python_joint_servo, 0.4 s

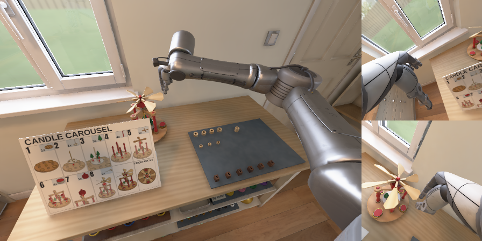R joints 82 44 -64 103 60 -73 66, 718 -31 1073, 2 11 -99, 97 24 4, 4, tips 16 36 134, 17 65 135, 7 47 80, -11 44 71. L joints 63 123 -38 130 100 -71 51, 455 481 1227, 0 -1 -100, -97 -26 0, 104, tips 9 10 133, 25 -112 135, 6 -113 135, -11 -113 131. Torso joints 681. Base. Camera 138 -12 1388, 74 -12 -66, -16 -99 0
right.servo_j([1.428, 0.774, -1.114, 1.801, 1.041, -1.278, 1.151])
right.gripper.move(0.004)
right.move_thumb(0.016, 0.036, 0.134)
right.move_index(0.017, 0.065, 0.135)
right.move_middle(0.007, 0.047, 0.080)
right.move_ring(-0.011, 0.044, 0.071)
left.servo_j([1.096, 2.146, -0.657, 2.262, 1.737, -1.238, 0.898])
left.gripper.move(0.104)
left.move_thumb(0.009, 0.010, 0.133)
left.move_index(0.025, -0.112, 0.135)
left.move_middle(0.006, -0.113, 0.135)
left.move_ring(-0.011, -0.113, 0.131)
torso.move(0.681)
base.move(0.000, 0.000, 0.000)

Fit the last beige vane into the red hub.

right.servo_j([1.385, 0.942, -1.090, 1.974, 1.117, -1.303, 1.013])
left.servo_j([1.095, 2.146, -0.659, 2.261, 1.736, -1.237, 0.896])
